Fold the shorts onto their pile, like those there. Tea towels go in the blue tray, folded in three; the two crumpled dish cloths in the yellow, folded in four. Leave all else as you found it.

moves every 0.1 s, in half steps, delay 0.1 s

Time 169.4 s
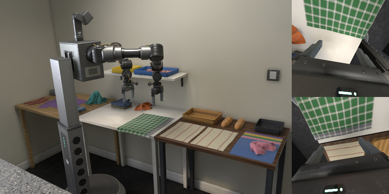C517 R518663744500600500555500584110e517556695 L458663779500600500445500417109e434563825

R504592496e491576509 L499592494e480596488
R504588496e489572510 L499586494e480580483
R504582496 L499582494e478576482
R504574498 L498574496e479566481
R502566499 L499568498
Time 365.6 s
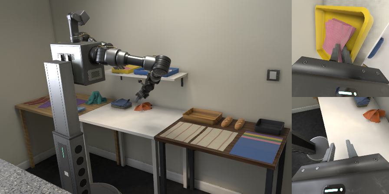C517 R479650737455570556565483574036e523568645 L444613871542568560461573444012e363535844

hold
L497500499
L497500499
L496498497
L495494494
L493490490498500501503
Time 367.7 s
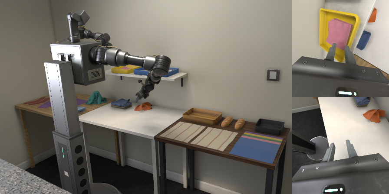C517 R479650736455570556565483574036e523568645 L435596859537577552455564438033e357519841

L462476438493520521500
L461478437494522523500e489458483
L465482439493522521500e490460480
L469486448492518520500e494458479
L476490461494514514500e495460478
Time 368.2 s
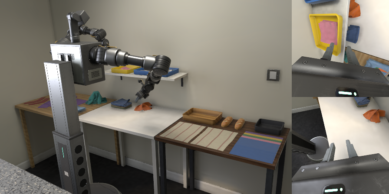C517 R479650736455570556565483574036e523568646 L426590845532585543436552444040e353510838

L485494479497508508500e498472483
hold
hold
hold
hold
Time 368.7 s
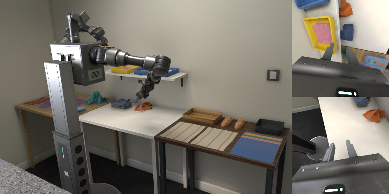C517 R479650736455570556565483574036e523568645 L423589839528588539429546447040e352504835

hold
L500502513495500498500
L497504530491498496500
L497506551487498491500
L496508563484498490500
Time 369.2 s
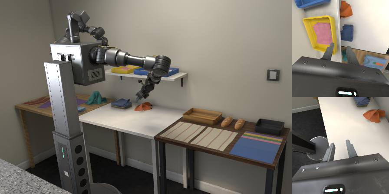C517 R479650736455570556565483574036e523568645 L423589842529589536430545445040e350506836

L496510572479498490500
L497508578478498488500
L497508582477498485500
L497508587477498485500e458540519
L495510588477498485500e471534514
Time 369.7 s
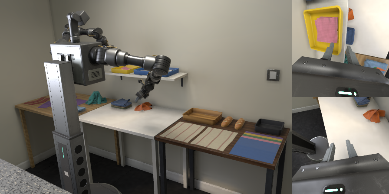C517 R479650737455570556565483574036e523568645 L422591859537590521435542437040e337517843

L496508589477496485500
L496508585478496487500
L496508581478496487500
L498506571480498488500
L498506562484498490500
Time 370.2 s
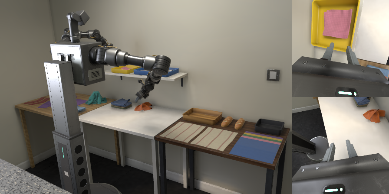C517 R479650737455570556565483574036e523568645 L421593881547588504441535427040e334525846

L498504550487498493500
L501502538490498494500
L501500520
L499500507
hold
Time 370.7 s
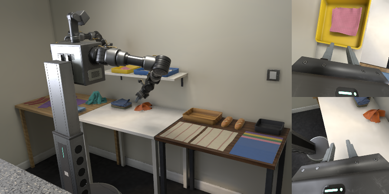C517 R479650737455570556565483574036e523568645 L421594892553585495444530423040e340529847

L497500499500500500500
hold
hold
L505500502504504498507
L511498504509510495513
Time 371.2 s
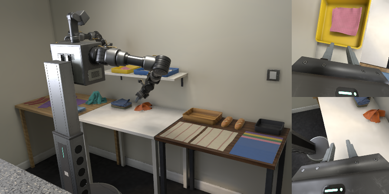C517 R479650737455570556565483574036e523568645 L421594892553585495444530423040e340529847

L514498506513516495500
L518496509517520494510
L521496510521522492500
L523494511522526491507
L524494512524528490500
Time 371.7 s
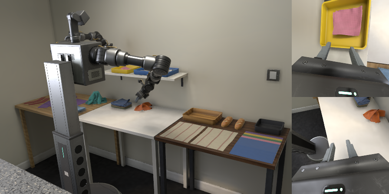C517 R479650736455570556565483574036e523568645 L425594894556583498436542436059e341530847

L527494513526530489507
L529494512526528489500
L529494512526530489507
L528494511526530489500
L528494511526528489506
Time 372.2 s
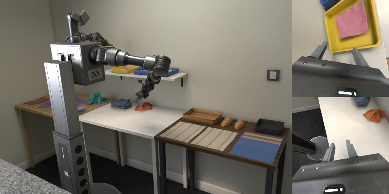C517 R479650737455570556565483574036e523568645 L431592897563578500427558463080e344531847

L528494511523526488500
L528496511521524489507
L527496509519520493500
L525496505515516495507
L522496504511512495500
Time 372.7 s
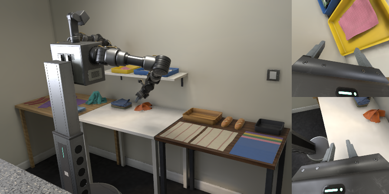C517 R479650737455570556565483574036e523568645 L438591899569572500428569492093e348533847

L519500502507508496500
L517504503
L514508502
L516514501
L517522498
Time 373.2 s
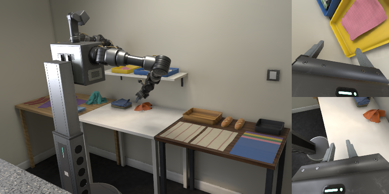C517 R479650737455570556565483574036e523568645 L443592900570571500429570500100e352535847

L515526499
L513528498
L510526497
L509526495
L509520495
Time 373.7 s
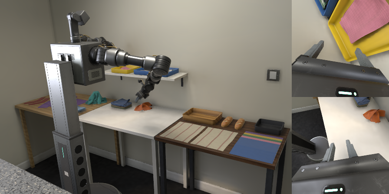C517 R479650737455570556565483574036e523568645 L446598900570571500429570500100e356539847

L510516493
L510516493
L510516493
L506514495
L506510495
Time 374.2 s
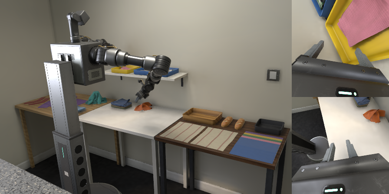C517 R479650736455570556565483574036e523568645 L449602898570571500429570500100e358542847

L504510496
L504508496
hold
hold
hold
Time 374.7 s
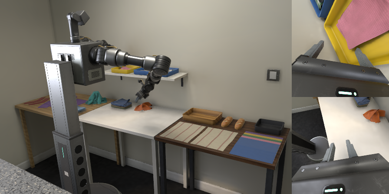C517 R479650737455570556565483574036e523568645 L450605897571571500429571500100e358543847

L502502499
L504502498
L508504498
L510506497
L509506495
L510504493
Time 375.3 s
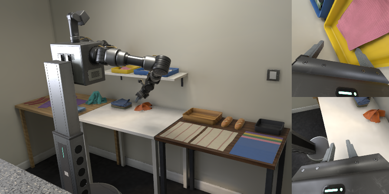C517 R479650737455570556565483574036e523568645 L451605897571571500429571500100e360544847

L510502493
L511504490
L511502490
L512502489
L512500489
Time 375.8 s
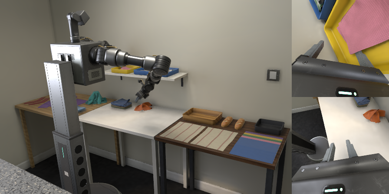C517 R479650737455570556565483574036e523568645 L454606895571571500429571500100e361545846

L511502490
L510500493
L508500494
L504500496
hold
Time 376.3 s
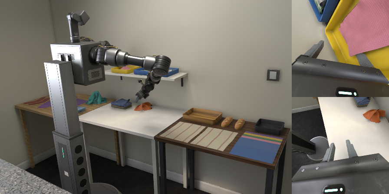C517 R479650737455570556565483574036e523568645 L457607893571571500429571500100e362545846

hold
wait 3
L500502500
hold
L500502500
L500502500
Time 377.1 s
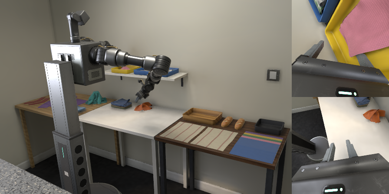C517 R479650737455570556565483574036e523568645 L457607893571571500429571500100e362545846

hold
L499504498
L500504500
L500504504
L502504508
L503502510
L503502510
